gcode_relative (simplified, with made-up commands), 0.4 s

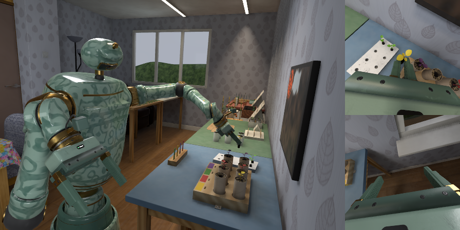R 455 -408 242, 71 1 -70, 0 -100 -1, 110. L 669 345 171, 67 23 -70, 32 -95 0, 11. Base. Camera 730 -740 502, -36 91 -20, 93 37 5

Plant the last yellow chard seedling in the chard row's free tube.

T2 G91 G1 X-12.3 Y-91.8 Z20.4 A0.1 B-0.1 C-2.6 S9.8
